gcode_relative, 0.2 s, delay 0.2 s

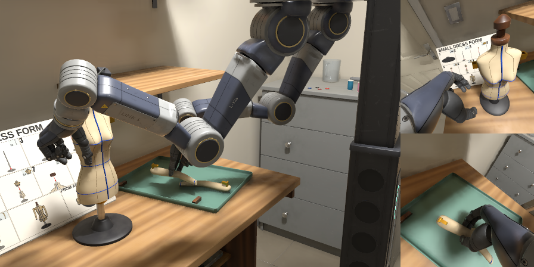R 476 88 63, 21 28 -94, 22 -95 -24, 19, tips 15 29 125, 24 64 125, 7 63 125, -10 43 56, -22 42 51. L 442 500 255, 4 -36 -93, -99 -13 1, 46, tips 15 -16 124, 24 -77 125, 6 -77 125, -10 -40 66, -22 -39 59. Base. Camera -227 1043 560, 51 -81 -30, -85 -52 -3

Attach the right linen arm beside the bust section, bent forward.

T1 G91 G1 X-13.0 Y-5.3 Z7.9 A2.2 B-2.1 C7.1 S4.3
T1 M100 (thumb) -0.1 -3.7 0.9
T1 M100 (index) 0.9 1.1 0.1
T1 M100 (middle) -0.1 2.1 1.0
T2 G91 G1 X-25.1 Y-20.4 Z-15.1 A-2.1 B-1.7 C0.3 S45.8
